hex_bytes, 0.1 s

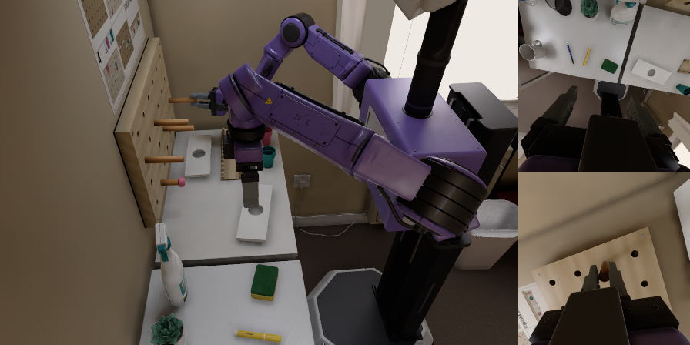R -257 763 1264, -97 3 23, -1 98 -18, 22. L -28 536 564, 0 100 0, -7 0 100, 94. Base. Camera 1723, -1 67 74, 100 2 0

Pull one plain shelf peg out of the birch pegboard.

800800800800800800FFF800800800800800800000800800800
